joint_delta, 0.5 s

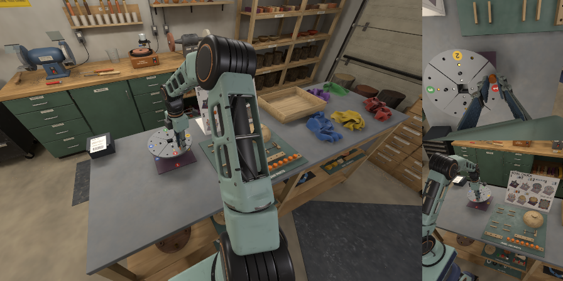R joints 17 41 22 89 -18 54 88, 582 -21 143, 0 -1 -100, -97 -23 0, 21. Torso joints 455. Base. Camera -5 100 716, 66 -31 -68, -43 -90 0

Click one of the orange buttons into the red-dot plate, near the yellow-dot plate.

R501514501501492487506489 B500500500
